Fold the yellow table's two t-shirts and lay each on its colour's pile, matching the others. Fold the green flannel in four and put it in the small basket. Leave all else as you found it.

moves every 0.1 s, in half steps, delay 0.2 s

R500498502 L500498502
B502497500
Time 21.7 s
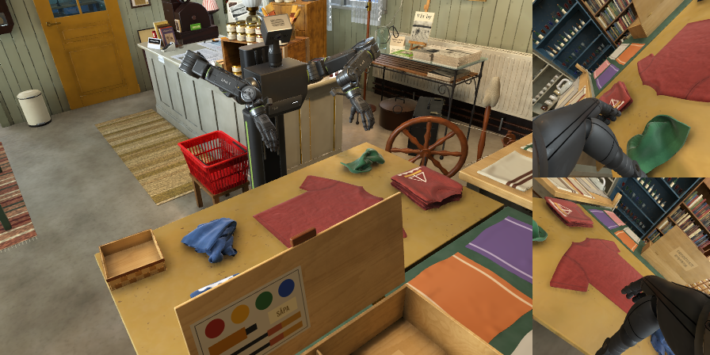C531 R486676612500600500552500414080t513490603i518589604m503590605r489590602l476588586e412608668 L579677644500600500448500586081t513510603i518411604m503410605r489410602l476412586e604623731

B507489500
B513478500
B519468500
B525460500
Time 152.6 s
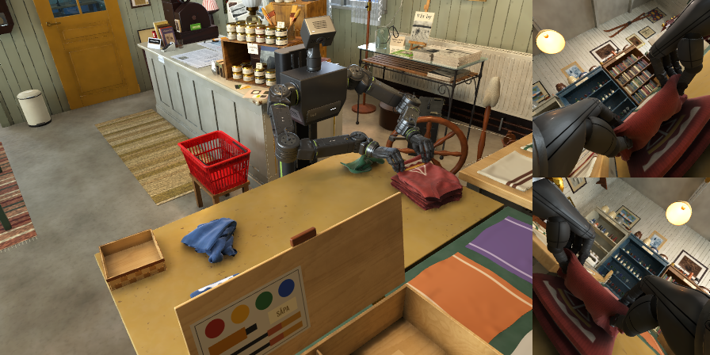C531 R611702592549573452552432449003t513530604i518546607m503545607r490536601l477540592e502680610 L637702605513573433486568572002t513469605i518454606m504455607r489463602l476460592e654691722

R496512506 L496512508
R496512506 L496512506
R496510506 L496508506
hold
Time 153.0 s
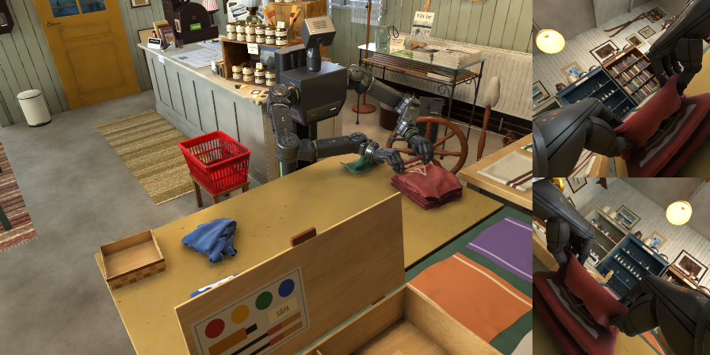C531 R610704592549573452552432449003t513530604i518546607m503545607r490536601l477540592e502681610 L636704605513573433486568572002t513469605i518454606m504455607r489463602l476460592e654692723

hold
L498502504
hold
hold
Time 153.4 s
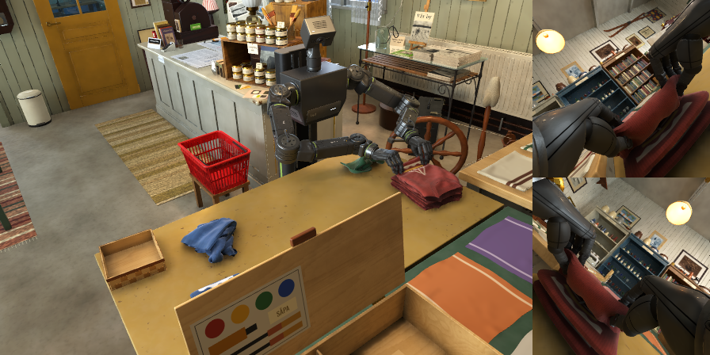C531 R610705593549573452552432449003t513530604i518546607m503545607r490536601l477540592e502682610 L636705606513573433486568572002t513469605i518454606m504455607r489463602l476460592e653693723

hold
Rt504534481i497478489m501489493r500501500l498503501 Lt504465480i497522490m500510494r501499499l499497500
R496498502t501512494i499496497m500504498r499513502l497512502 L498498502t501487494i499500499m499496498r498487502l498487501
Rt500489500i499515499m501516499r499524501l499521501 Lt500511499i499485499m500486499r500475501l499478501
Rt499482501i499517500m501514499r500523501l501521499 Lt499518500i499481498m500484499r499479500l501479500
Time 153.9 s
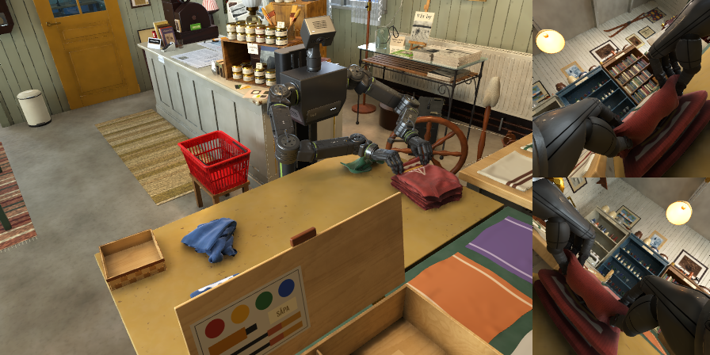C531 R610705593549573452552432449003t513530604i518546607m502546607r490537601l477541592e502682610 L636705606513573433486568572002t513469605i518454607m504455607r489463602l476459592e653693723

Rt499479501i499518498m501515499r501515499 Lt499522500i499482497m501483498r501487499
Rt499489500i500509499m500508499r501509499l501508499 Lt500512500i500491499m500491499r501492499l502493499
Rt500497500i500503500m500504500 Lt500504500i500498500r501495500l501496499
Rt500498500i500499500l501502500 Li500502501m500500501
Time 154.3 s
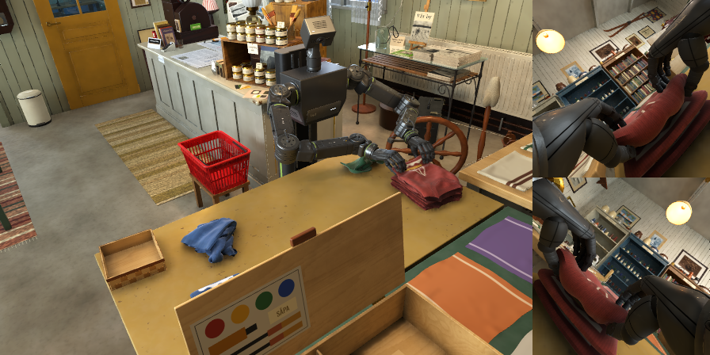C531 R610705593549573452552432449029t513519605i518561606m503560606r489560603l476562593e502682610 L636705606513573433486568572029t513481604i518439605m503440606r488440602l476437593e653693723

Ri500499500
Rm500499500
hold
L498498502
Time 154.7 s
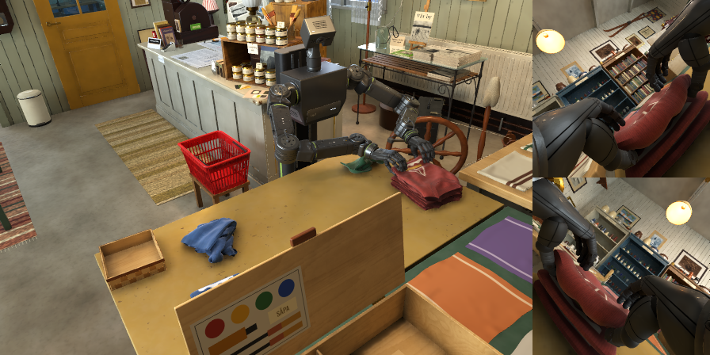C531 R610705593549573452552432449040t512513604i517566605m503566605r490566602l477567592e502682610 L636705606513573433486568572040t513487604i517434605m503434605r489434602l477432592e653693723

L498496502
R498496502 Lt500501501
hold
R498496502 L498496502t500499500
R498496502t500501500
hold
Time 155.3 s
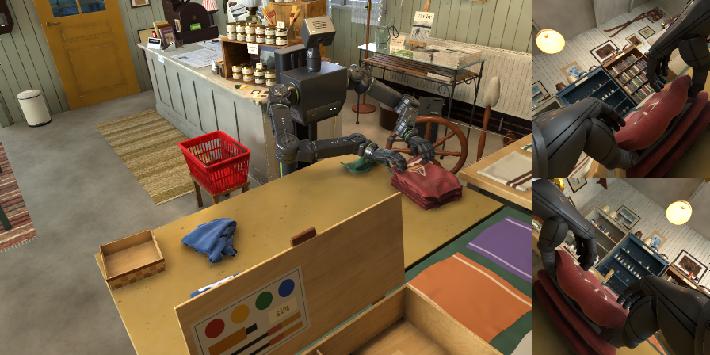C531 R610705593549573452552432449040t512512604i517565605m503565605r490566602l477567592e502682610 L636705606513573433486568572040t512487605i517435605m504434605r489434602l477432592e653693723

R498496504 L498496502
hold
hold
L498498504
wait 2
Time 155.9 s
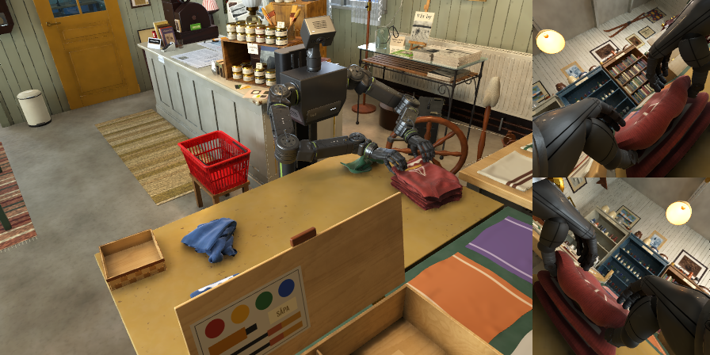C531 R610704594549573452552432449039t512513604i517565605m503565605r490566602l477567592e502682610 L636704606513573433486568572039t513486605i517435605m504434605r489434602l477432592e653692723

hold
R488496512502500502500e496490496 L493496516
R477492523 L489494530504500500500
R469488531504500504500 L485490540
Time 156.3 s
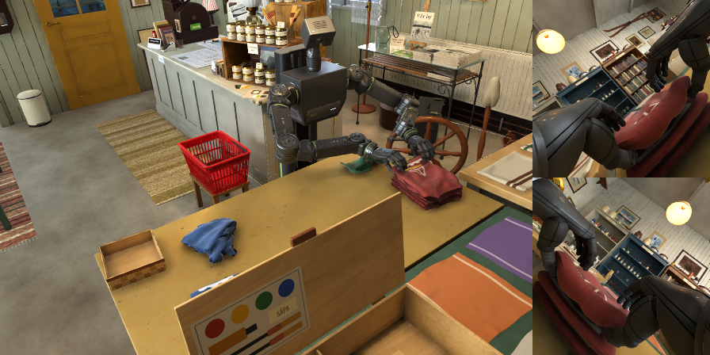C531 R610704594549573452552432449039t512513604i517565605m503565605r490566602l477567592e502682610 L636704607513573433486568572039t513486605i517435605m504434605r489434602l477432592e653692723

R469486533504500504500 L483486541506500500500
R471482533506500506500 L483482539508500500500
R475478531508502508500 L481476535512500502500e518468513
R477468531512502512500 L481466533516500503500e520458505
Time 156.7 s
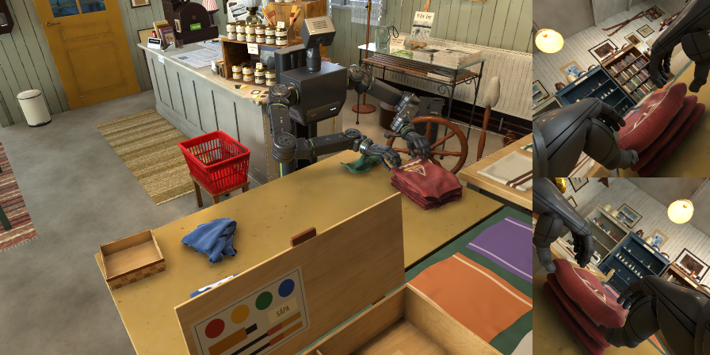C531 R605703599547575454554434447039t512513604i517565605m503565605r490566602l477567592e499681610 L633703613513575435486566574039t513486605i517435605m504434605r489434602l477432592e655691728

R479456533514500514500 L479456533520500505500e520452497
R481446533515500517500 L479446531522500505500
R481442531517500519500e508444486 L479440529524500505500
R481442525517500519500 L481442527524500505500
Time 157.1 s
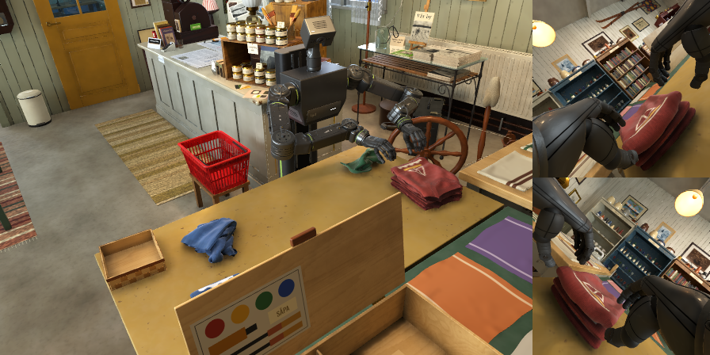C531 R601697605541582459558442443039t512513604i517565605m503565605r490566602l477567592e498677608 L630697620511581443484558580039t513486605i517435605m504434605r489434602l477432592e658685729

R479446519517498517500e502436490 L485448526524498505500
R474452511515498517500e494430492 L489452526524498505500
R466456503514500514500e482422493 L493454526522498505500
R456458497514500514500e466426497 L497458528520498505500e504480490
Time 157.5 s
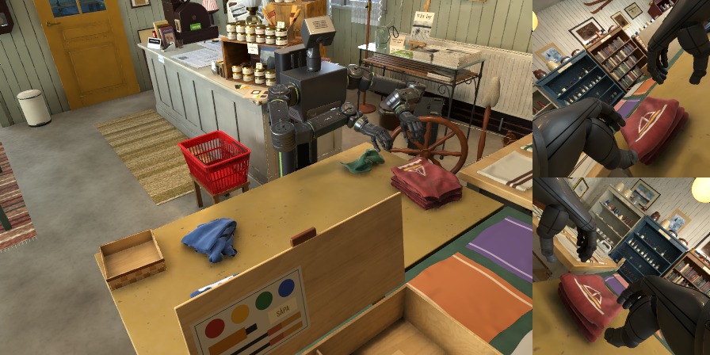C531 R597687609532589469564455437039t512513604i517565605m503565605r490566602l477567592e499667606 L627687625509589456482545587039t513486605i517435605m504434605r489434602l477432592e661676727

R452460490514500514500e456430501 L501462526518498505500e506466496
R449466484514500512500e450436504 L505466524518498503500e508454498
R447470482512500512500e448442508 L509470522516496503500e510446504
R447474478512500510500e448448512 L509474520516496503500e508454504
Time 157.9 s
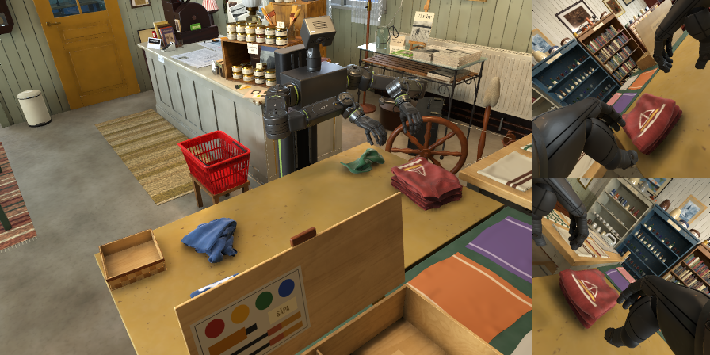C531 R590680608524594476567466434039t512513604i517565605m503565605r490566602l477567592e494654605 L627680630507594467480534592039t513486605i517435605m504434605r489434602l477432592e662671725

R449476476510500510500e449452514 L511476520514496502500e506460504
R451480474510500510500e449460514 L511480518514498502500e506468504
R455482476508500510500e457472515 L514482514512498502500e502472506
R470488485506500506500 L508488510
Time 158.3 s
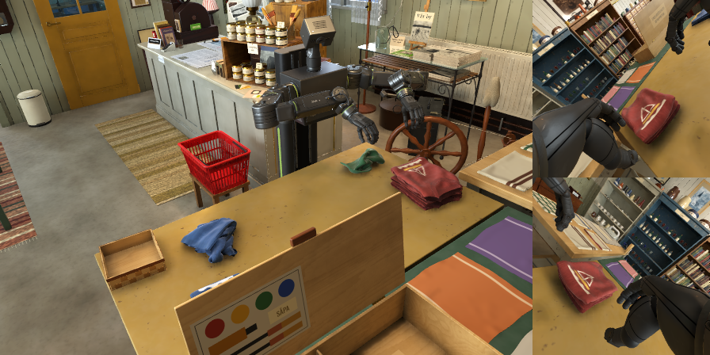C531 R581677605519597482569474432039t512513604i517565605m503565605r490566602l477567592e484644607 L629677633506597475478526594039t513486605i517435605m504434605r489434602l477432592e663662726

R486494494
hold
hold
hold
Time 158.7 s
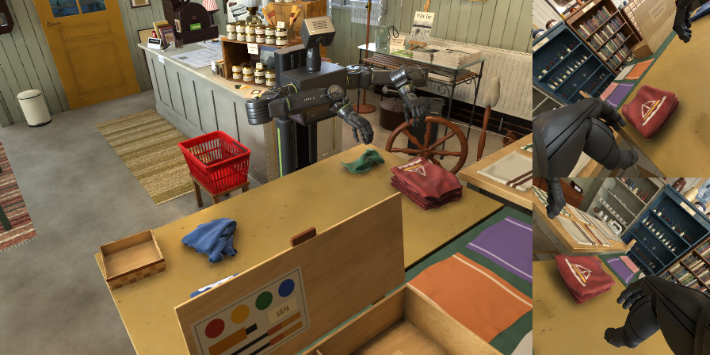C531 R575674602515598486570480431039t512513604i517565605m503565605r490566602l477567592e478640609 L631674635505598480477520595039t513486605i517435605m504434605r489434602l477432592e664658726

R498498502
B500497500
B499491500
B499485500
B498479500
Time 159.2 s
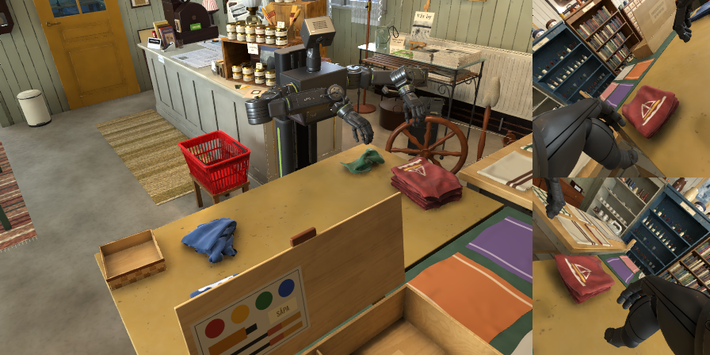C531 R575674602514598486570480431039t512513604i517565605m503565605r490566602l477567592e477640609 L630674635505598480477520595039t513486605i517435605m504434605r489434602l477432592e663658726

B498473499
B497468499
B497463500
B497458500
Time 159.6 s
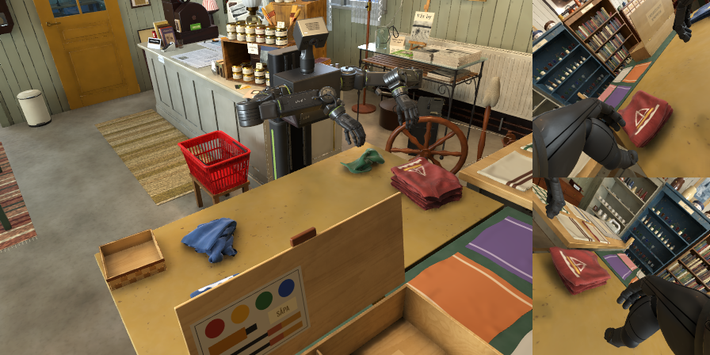C531 R565674597514598486570480431039t512513604i517565605m503565605r490566602l477567592e469640605 L621674630505598480477520595039t513486605i517435605m504434605r489434602l477432592e655658722

B496453499
B496448499
L496498500 B496444499
B495440499
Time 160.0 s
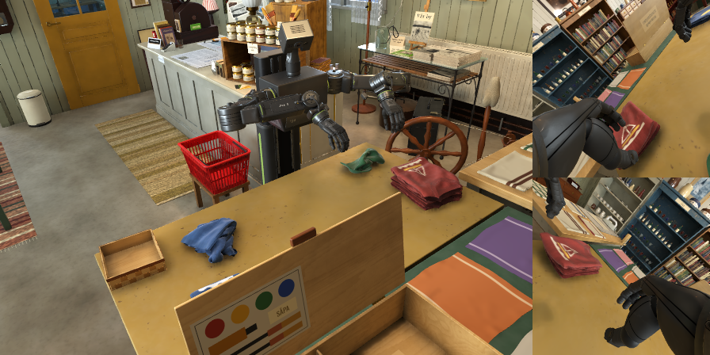C531 R551674590514598486570480431039t512513604i517565605m503565605r490566602l477567592e453640597 L606675623505598480477520595039t513486605i517435605m504434605r489434602l477432592e639658714

B495437499
B495435500
B495432499
B494430499
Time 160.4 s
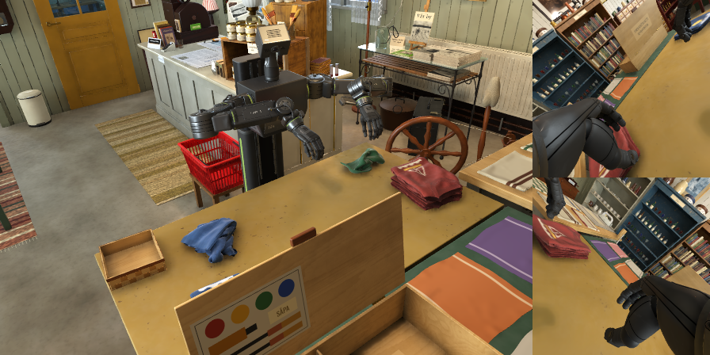C531 R523674576514598486570480431039t512513604i517565605m503565605r490566602l477567592e429640586 L579674609505598480477520595039t513486605i517435605m504434605r489434602l477432592e615658702

B494429499
B494428499
B494428499
B494428499
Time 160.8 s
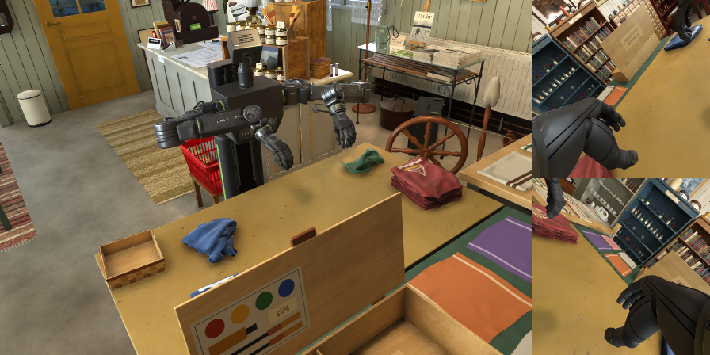C531 R495674563514598486569480431039t512513604i517565605m503565605r490566602l477567592e401640572 L550674595505598480477520595039t513486605i517435605m504434605r489434602l477432592e587658688

B495429499
B495430499
B494432499
B494434499
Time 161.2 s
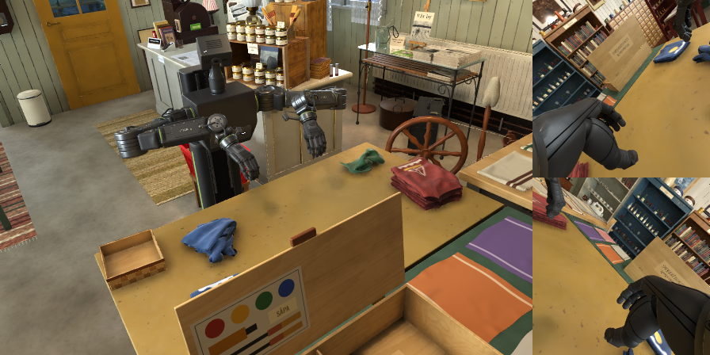C531 R465674548514598486569480431039t512513604i517565605m503565605r490566602l477567592e371640559 L521674581505598480478520595039t513486605i517435605m504434605r489434602l477432592e559658674

B495437499
B496440499
B496444499
B496448500
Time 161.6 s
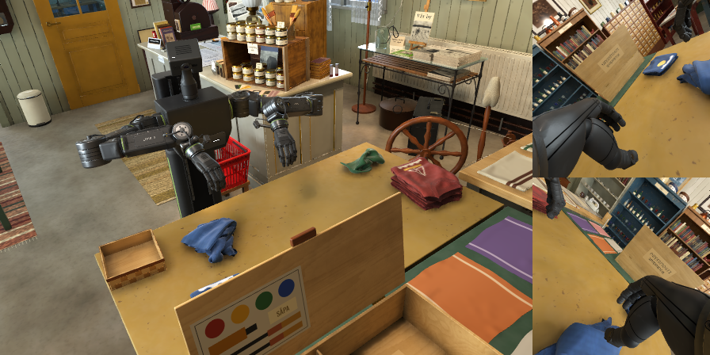C531 R439674536514598486569480430039t512513604i517565605m503565605r490566602l477567592e344640546 L495674568505598480478520595039t513486605i517435605m504434605r489434602l477432592e532658660

B496452500
B496457499
B497462499
B497467500
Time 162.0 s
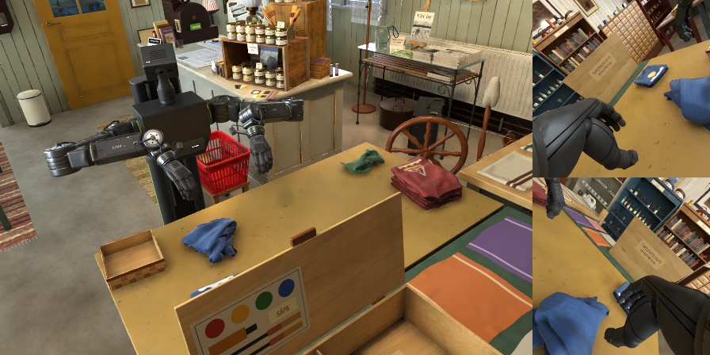C531 R418674526514598486569480430039t512513604i517565605m503565605r490566602l477567592e323640536 L474674558505598480478520595039t513486605i517435605m504434605r489434602l477432592e511658650

B498472500
B498478499
B499485499
B499491500
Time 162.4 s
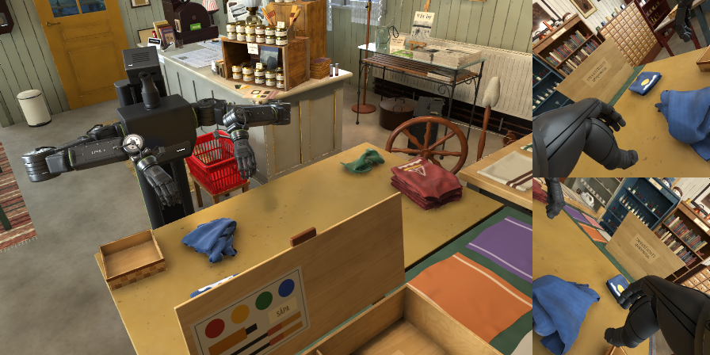C531 R405674520514598486569480430039t512513604i517565605m503565605r490566602l477567592e309640530 L461674552505598480478520595039t513486605i517435605m504434605r489434602l477432592e497658643

hold
hold
hold
hold
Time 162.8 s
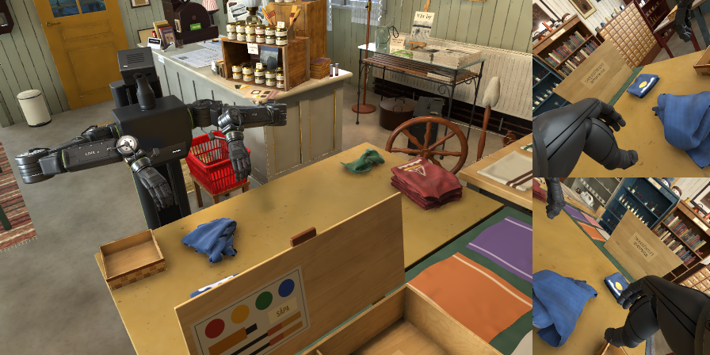C531 R402674518514598486569480430039t512513604i517565605m503565605r490566602l477567592e305640528 L458674550505598480478520595039t513486605i517435605m504434605r489434602l477432592e493658641

hold
B501500500
B508501502
B521503505
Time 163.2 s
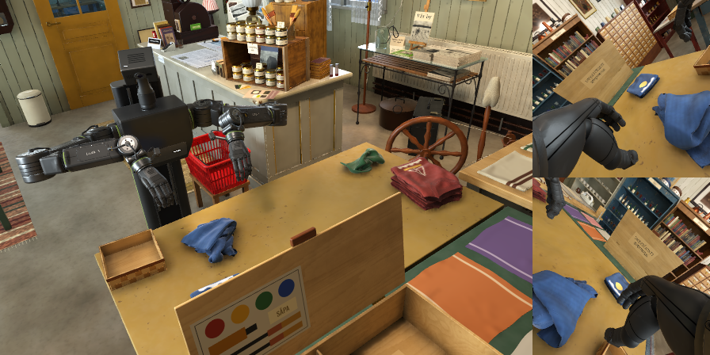C531 R403674519514598486569480430039t512513604i517565605m503565605r490566602l477567592e305640528 L459674551505598480478520595039t513486605i517435605m504434605r489434602l477432592e493658641

B530504507
B532504507
B524503505
hold
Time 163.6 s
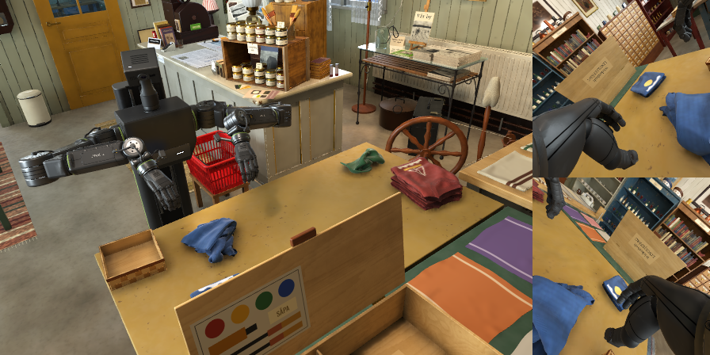C531 R411674511514598486570480431039t512513604i517565605m503565605r490566602l477567592e311640521 L466675544505598480477520595039t513486605i517435605m504434605r489434602l477432592e498658637

hold
hold
hold
hold
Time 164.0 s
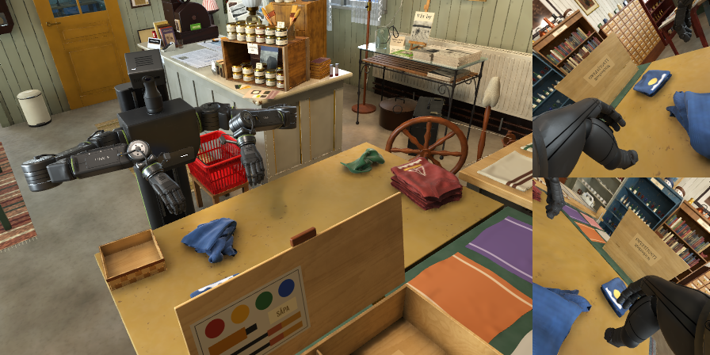C531 R413674509515598486570480432039t512513604i517565605m503565605r490566602l477567592e316640515 L469674542505598480476521595039t513486605i517435605m504434605r489434602l477432592e502658633

hold
hold
hold
R502498498500494500500t500497500i500503500m500504500r500503500l500504500 L482500501e498490490
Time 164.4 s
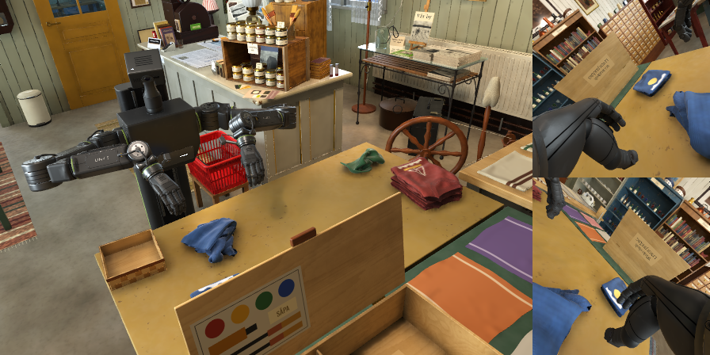C531 R414675508514598487570480432039t512513604i517565605m503565605r490566602l477567592e316640516 L469675541505598481476520595039t513486605i517435605m504434605r489434602l477432592e501658633

R508502488502486502500t500496500i500504500m500505500r500504500 L470506495502498500500e499482478
R511504484502482504500t500496500l500503500e500506498 L458508493e495476470
R511504484502480502500i500502500 L454510494504496502500e495474470
R512502486500478502500 L452508496e493472468
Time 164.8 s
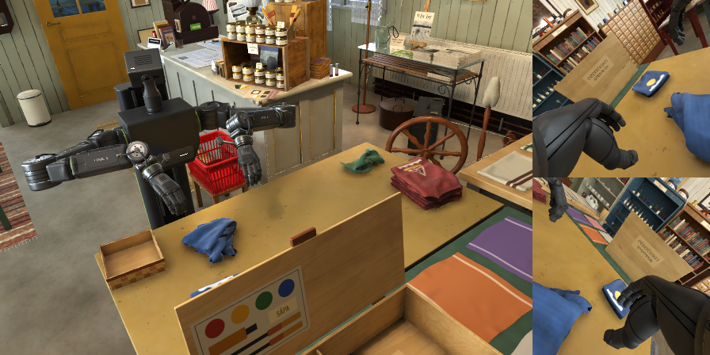C531 R415674508514598487573481434044t512511604i517568605m503568605r490569602l477571592e316640516 L467675542505598481476520595039t513486605i517435605m504434605r489434602l477432592e501657632

R513502484500478502500 L452510496504496502500e491472464
R515504484500476502500 L450512494e487468460
R515506484502474502500 L448514494504496500500e487468458
R517510485502474504500 L446516494504496500500e483462455
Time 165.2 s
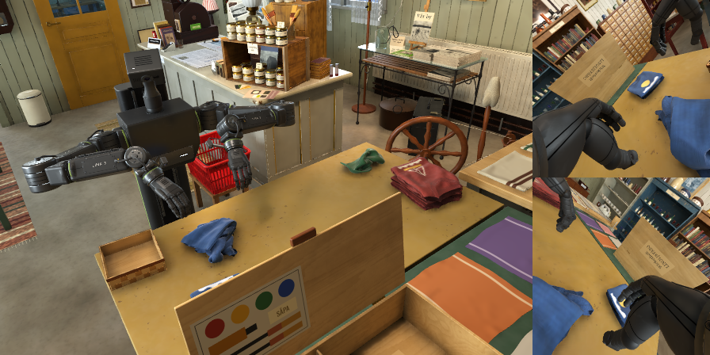C531 R417675504514599490582483445048t512509604i518570605m503570605r490570602l477572592e316642515 L458677540505598483473517595039t513486605i517435605m504434605r489434602l477432592e500652626

R517510483502472504500 L444516494504496502500e480466451
R519512483502472504500 L444518494504496502500e478464451
R519512485502470502500 L442522494506496502500e474466447
R518516487502468502500 L442522494506496502500e470464447
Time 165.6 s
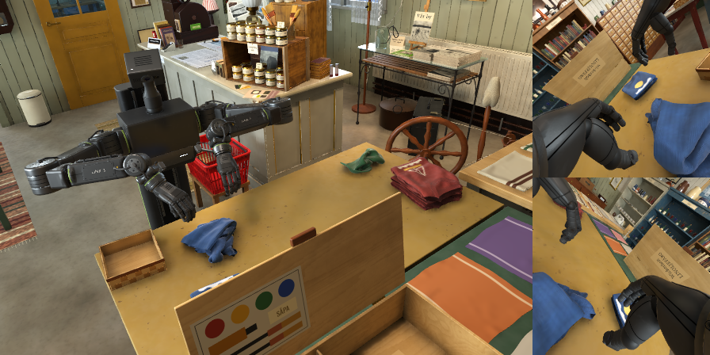C531 R420677501513599494591486460048t512509604i518570605m503570605r490570602l477572592e318643515 L448680539505599486471515594039t513486605i517435605m504434605r489434602l477432592e497645618

R518516487502468504500 L442524494504496502500e466464447
R520516487500468504500 L442524494504494502500e464464447
R520518489500466504500 L444526494504494502500e460466447
R520520491500466504500 L446528494506494502500e456466446
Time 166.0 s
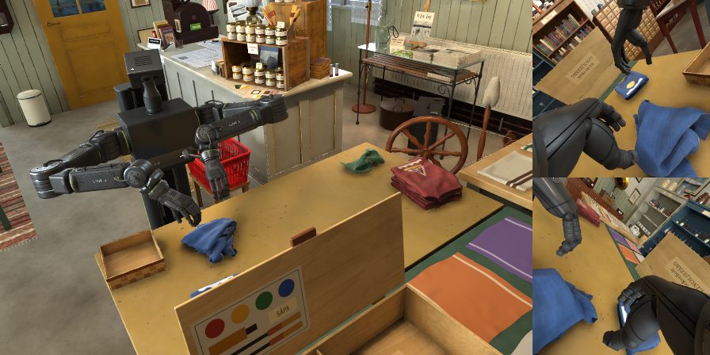C531 R424680498511599498597489478048t512509604i518570605m503570605r490570602l477572592e322645514 L438685538504599489468512594039t513486605i517435605m504434605r489434602l477432592e492639609

R518524491500468506500 L446528496506494502500e454468448
R520524493498468506500 L448530496504492502500e452470450
R520526495498468504500 L452530496504492502500e450472454
R520528497498470504500 L456530497504492502500e449474458
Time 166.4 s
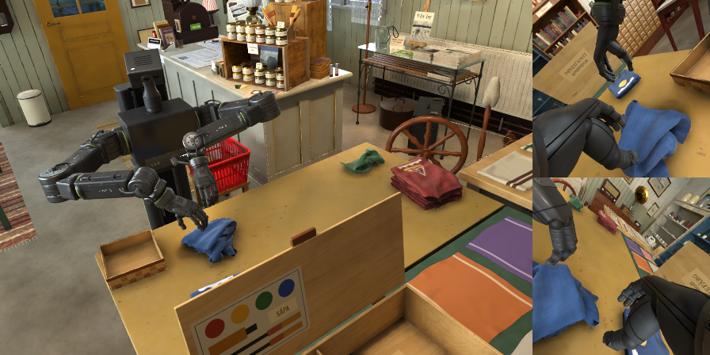C531 R427684496508600500600492499048t512509604i518570605m503570605r490570602l477572592e328649512 L428690536503600492464508593039t513486605i517435605m504434605r489434602l477432592e484632599

R518528497498472504500 L458530497504494502500e447474460
R518530499498472504500 L460530499504494502500e449474464
R518530499498474504500 L464530499504494502500e449478466
R516530501500476504500 L466530499504494502500e449478470
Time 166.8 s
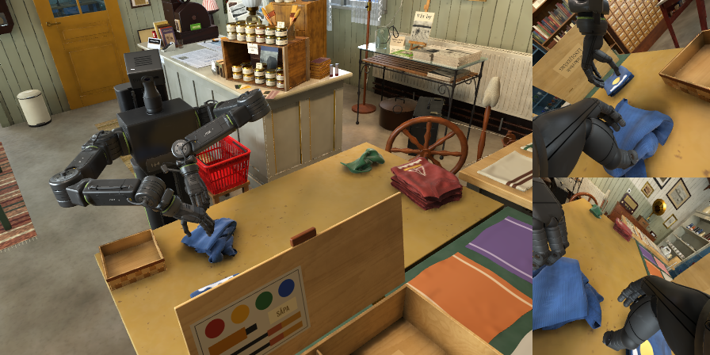C531 R431690495505600500598495518048t512509604i518570605m503570605r490570602l477572592e335652512 L420696536502600495460505591039t513486605i517435605m504434605r489434602l477432592e475627592

R516528501500478504500 L470528499504494502500e449482472
R514528500498478504500 L472528499502494502500e459494475
R514526502498478504500 L474526499502494502500e469508475
R516526503498480504500 L474526499502494502500e475516475
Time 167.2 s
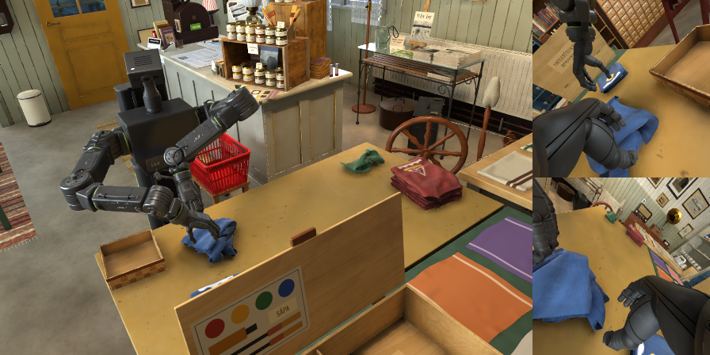C531 R434695494503600501595497532048t512509604i518570605m503570605r490570602l477572592e342656512 L414701535501600498456503590039t513486605i517435605m504434605r489434602l477432592e465623586

R514524504498482504500 L478524501504496502500
R508516504500488502500 L486516502
R504506504 L492508502
hold
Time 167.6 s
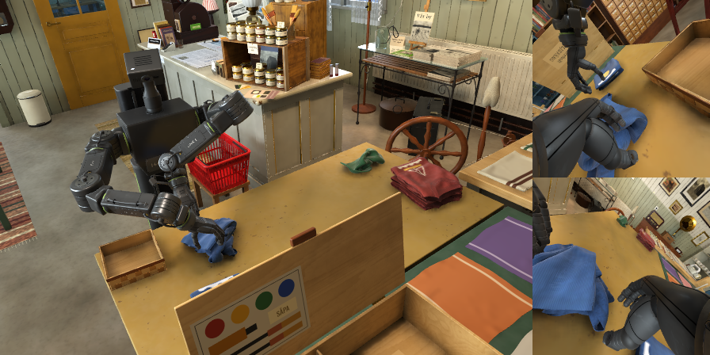C531 R436700494500600500590500544048t512509604i518570605m503570605r490570602l477572592e349658513 L410706535500600500453500588039t513486605i517435605m504434605r489434602l477432592e460625582

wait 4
L502498504
R500498504
hold
L502500502
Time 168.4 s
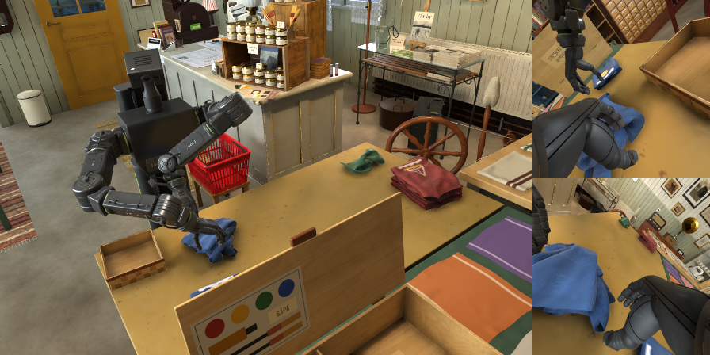C531 R436701494500600500589499545048t512509604i518570605m503570605r490570602l477572592e350659513 L409707535500600500453500588039t513486605i517435605m504434605r489434602l477432592e459626581

hold
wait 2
L500506502
L500514502
L498520502
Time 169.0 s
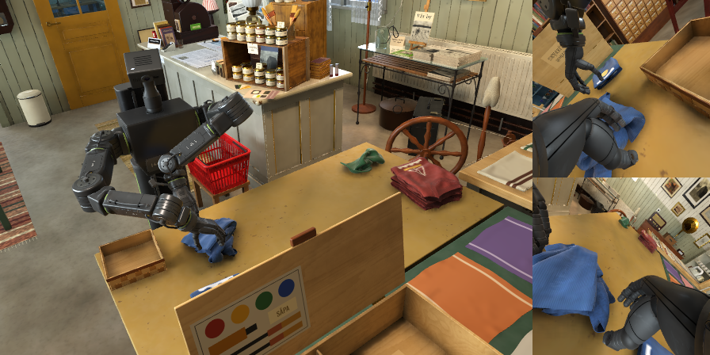C531 R436700494500600500589499545048t512509604i518570605m503570605r490570602l477572592e350659513 L409707535500600500453500588039t513486605i517435605m504434605r489434602l477432592e459626581

L498520502
L498520502
L498522502
L500522502
